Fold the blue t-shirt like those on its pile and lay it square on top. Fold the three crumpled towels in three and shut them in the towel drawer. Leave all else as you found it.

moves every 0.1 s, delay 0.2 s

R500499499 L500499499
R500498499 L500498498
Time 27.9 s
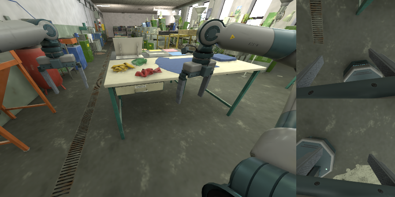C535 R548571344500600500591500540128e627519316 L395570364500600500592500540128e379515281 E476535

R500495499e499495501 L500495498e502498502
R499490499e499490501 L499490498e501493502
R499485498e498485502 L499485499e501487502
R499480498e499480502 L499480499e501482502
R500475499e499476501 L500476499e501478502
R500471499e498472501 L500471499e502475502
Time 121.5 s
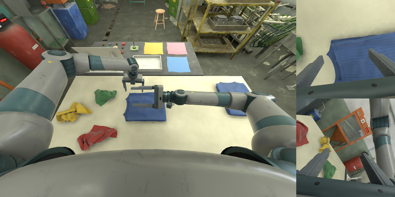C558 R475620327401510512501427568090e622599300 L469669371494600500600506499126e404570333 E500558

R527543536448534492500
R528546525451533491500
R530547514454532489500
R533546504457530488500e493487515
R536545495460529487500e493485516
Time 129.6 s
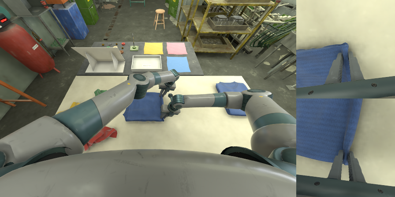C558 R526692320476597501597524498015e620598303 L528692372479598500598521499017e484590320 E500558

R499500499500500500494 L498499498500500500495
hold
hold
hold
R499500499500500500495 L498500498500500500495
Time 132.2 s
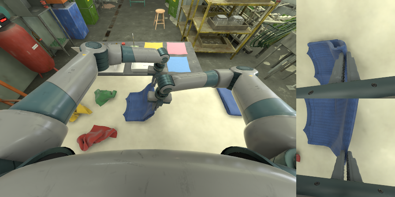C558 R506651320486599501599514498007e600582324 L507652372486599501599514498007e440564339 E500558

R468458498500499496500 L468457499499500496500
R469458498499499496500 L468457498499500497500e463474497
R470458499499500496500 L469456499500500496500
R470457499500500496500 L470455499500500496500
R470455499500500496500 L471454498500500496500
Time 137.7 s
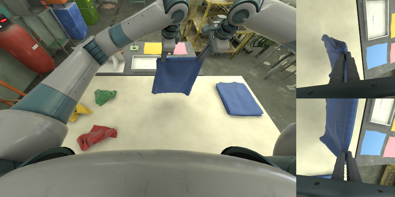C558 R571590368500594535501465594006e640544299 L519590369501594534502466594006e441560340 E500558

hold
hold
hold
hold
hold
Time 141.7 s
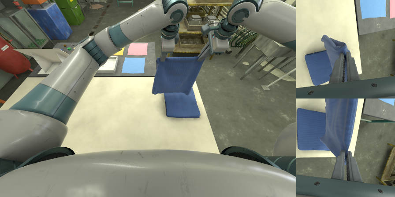C558 R571590368500594534501466594006e639544299 L518590369500594534502466594006e439560339 E500558

B501479500
B500485499
B500491500
hold
hold
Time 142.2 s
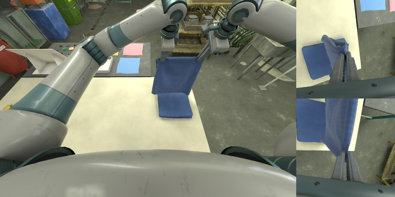C558 R571590368500594534501466594006e639544299 L518590369500594534502466594006e439560339 E500558

hold
hold
hold
hold
hold
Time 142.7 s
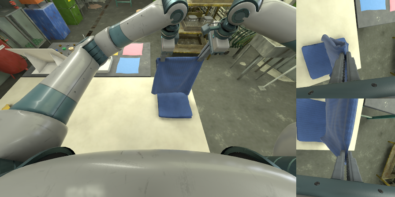C558 R571590368500594534501466594006e640544299 L519590369501594534502466594006e441560340 E500558

hold
hold
hold
hold
hold
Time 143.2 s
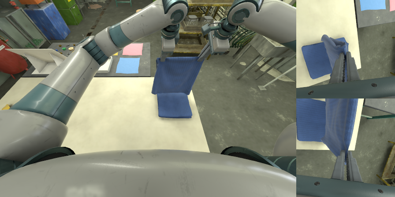C558 R571590368500594534501466594006e640544299 L518590369501594534502466594006e440560340 E500558

hold
hold
hold
hold
hold
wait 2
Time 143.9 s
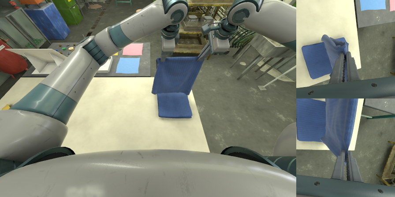C558 R571590368500594534501466594006e640544299 L519590369501594534502466594006e440560340 E500558

R502499504 L502499504e502491501
R505499511501500500500 L505499511501500500500e501485501
R508500519502500500500 L509500520502500500500e504484501
R511501525503500499500 L511501526503500500500e509487501
R512502531503500499500 L513502531503500500500
R512501536503500499500 L513501536503499499500
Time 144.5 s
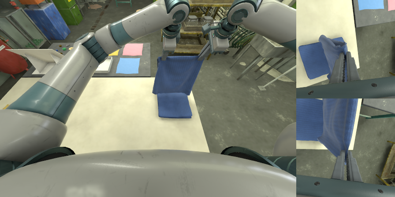C558 R573591373500594535501465594006e640545299 L521591373500594535502465594006e441557340 E500558

R511501538503500500500 L511501538504499499500
R509503538504500499500 L509503539504500499500
R506503539504500499500 L506503539505500500500
R504504539504500499500e487502514 L504503540505500500500
R502504541505500500500 L502504541
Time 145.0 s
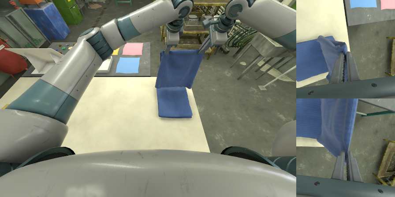C558 R578591388500592539501461592006e637546302 L526591389500592538501462592006e447553340 E500558

R501505542505500500500 L500505543504500499500
R499505543505500500500 L498506543505500499500
R498506542505500499500 L498507542505500499500
R497508539505500499500 L497509539505500500500
R498511535505500499500 L497512535505500500500
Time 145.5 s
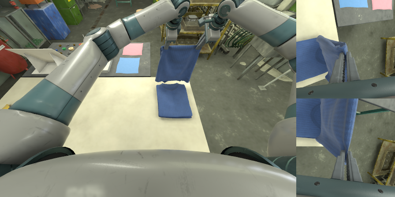C558 R580595406500590543501457590006e631548309 L528595407501590543501457590006e453553339 E500558

R499519530505500500500 L498519530505500500500
R499527525505500500500 L498527525505500500500
R499532513504500500500 L499532513505500500500
R498533500504500500500 L499534501
R498529485504500500500e511514490 L498530485504500499500
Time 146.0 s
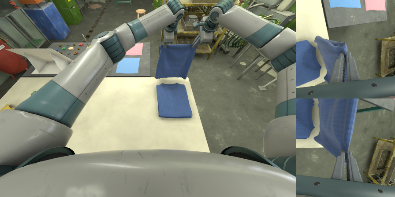C558 R580603420501588548501452588006e624552315 L528603421500588548501452588006e459555337 E500558

R499525472e518513483 L498526472e480524500
R499519464503499500500 L498519463503500500500
R498514460 L498514460502500500500
R499512459503500500500 L499513459502500500500
R499512459 L499512460502500500500
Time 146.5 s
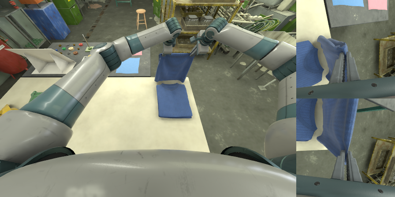C558 R580615412501585552501448585006e629558310 L528615413501585552501448585006e453565337 E500558

R499512460503500500500 L498512460502500500500e490527495
R499512460 L499512460503500500500e494535492
R499512461503500500500 L499514461503500500500e495537490
R499514462503500500500 L499515463504500500500e497537489
R499515466504500500500 L498515466e500537487
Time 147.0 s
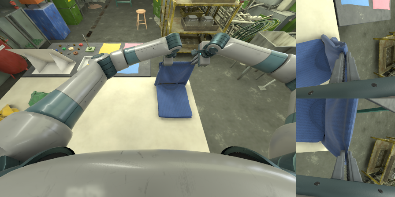C558 R579620396501583555501445583006e638562299 L527620396501583555501445583006e446576336 E500558

R498515470504499500500 L499515470503500500500e502538485
R498513477 L499513476503499500500e503532486
R499510482502500500500 L499511482e504525488
R499506489 L499506489e503515493
L499502494501500500500
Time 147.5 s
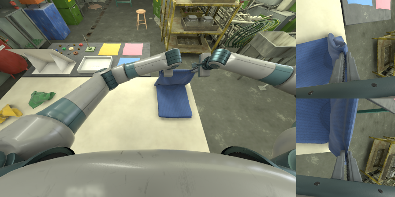C558 R579627384501580560501440580006e644566291 L527627384501581559501441581006e445591331 E500558

hold
hold
hold
hold
hold
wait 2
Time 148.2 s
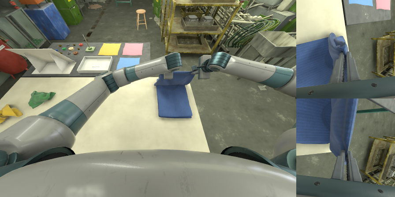C558 R579628382501580560501440580006e645566289 L527628382501580560501440580006e445595329 E500558

R499499493501500500500 L498499494501500500500e502505497
R499499488502500500500 L498500488e503511494
R499501480503500500500 L499501481502500500500e505520489
R499502475503500499500 L500503475503500500500e506527484
R498505471503500499500 L499505472504500500500e507532480
R499507470504500500500 L499507470504500500500e507534478
R498511470504500500500 L498511470505500500500e507535475
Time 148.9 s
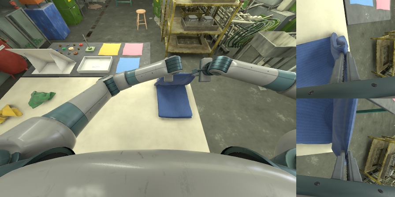C558 R579629377501579562501438579006e647567285 L527629377501579561501439579006e446601326 E500558

R499513471505500500500 L498514471505500501500e507536473
R499517473505500500500 L499517472505499500500e506536471
R499519474505500500500 L499519473505499500500e505536469
R499521474505500500500 L499521474506500500500e504535467
R498522475505500500500 L499522475506500500500e503534465
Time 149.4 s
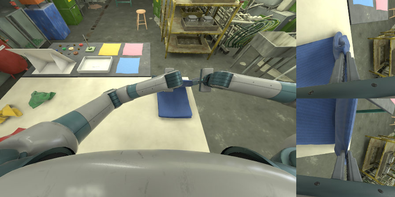C558 R579634365501575566501434575006e651570278 L527634366501575566501434575006e448616316 E500558

R498522476506499500500 L499523476506500500500e502533464
R499522477506500500500 L499523477506500500500e502531463
R499522479505500500500 L499522480505500500500e502529463
R499520482504500500500 L498520482505500500500e502526464
R499516486504500500500 L498516486e502521469
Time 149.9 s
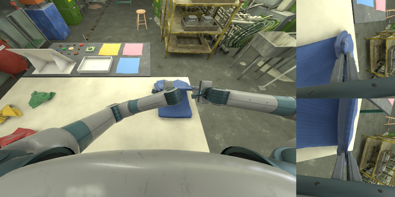C558 R579643355501569572501428569006e652576271 L527643356502570572501428570006e448631301 E500558

R499512489 L498513489503500500500e502515476
R499507493 L499507493e502509485
Le502504493
R499500498
hold
